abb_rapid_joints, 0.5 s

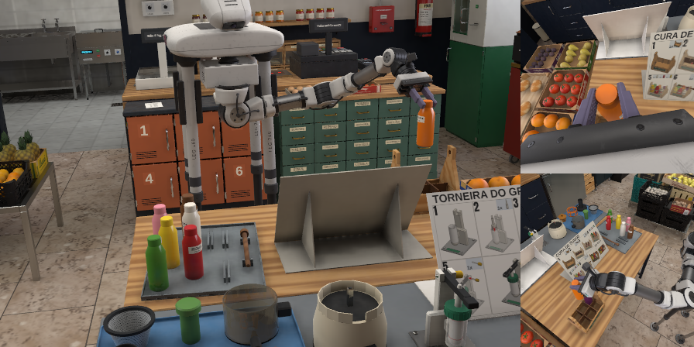R joints -95 93 62 73 84 62 12, 705 546 365, 83 15 -55, 18 -98 0, 32. Torso joints 604. Base. Camera 2371 -332 776, -93 18 -33, 21 98 -4
MoveAbsJ [-95.2,93.2,61.7,73.4,83.7,62.2,12.0], vmax, fine, tool0;
g_MoveTo 32.5;
Set_torso [604.2];
Set_base [0.0,0.0,0.0];

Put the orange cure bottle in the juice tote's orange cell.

MoveAbsJ [-98.3,83.8,67.1,78.5,88.6,55.4,14.0], vmax, fine, tool0;
g_MoveTo 0.5;
Set_base [-0.2,0.0,0.0];
